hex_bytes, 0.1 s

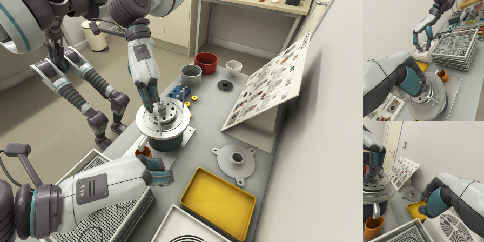R -63 360 134, 36 87 32, 89 -43 16, 15, tips 21 40 153, 30 76 154, 6 75 154. L -94 351 353, 4 100 -8, -39 9 92, 0, tips 21 -43 153, 24 -71 155, 9 -56 78. Base. Camera 540, 0 77 63, 100 -1 0

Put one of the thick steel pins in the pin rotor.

800800800800800800E028008008008008008008008008008017F88077EC7FF800FFF800800800800800800800800800800800800
